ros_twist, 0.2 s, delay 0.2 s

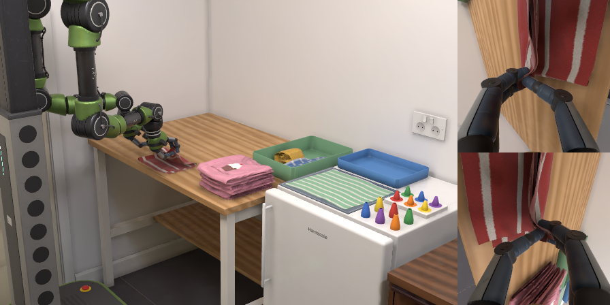R 491 -73 66, 70 15 -70, 68 16 71, 0, tips 0 8 140, 12 15 148, -12 24 145. L 491 98 65, 70 -15 -70, -68 15 -71, 0, tips 0 -9 139, 12 -15 148, -12 -20 144. Base. Camera -856 -2229 956, 57 75 -33, 80 -61 0

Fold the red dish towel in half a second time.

right_twist: {linear: {x: 0.193, y: -0.001, z: 0.030}, angular: {x: -0.05, y: 0.19, z: 0.02}}
right_gripper: {position: 0.000}
right_thumb: {thumb_x: 0.000, thumb_y: 0.000, thumb_z: 0.000}
right_index: {index_x: 0.000, index_y: 0.000, index_z: 0.000}
right_middle: {middle_x: 0.000, middle_y: 0.000, middle_z: 0.000}
left_twist: {linear: {x: 0.197, y: 0.001, z: 0.035}, angular: {x: 0.06, y: 0.15, z: 0.04}}
left_gripper: {position: 0.000}
left_thumb: {thumb_x: 0.000, thumb_y: 0.000, thumb_z: 0.000}
left_index: {index_x: 0.000, index_y: 0.000, index_z: 0.000}
left_middle: {middle_x: 0.000, middle_y: 0.000, middle_z: 0.000}
cmd_vel: {linear: {x: 0.000, y: 0.000}, angular: {z: 0.00}}
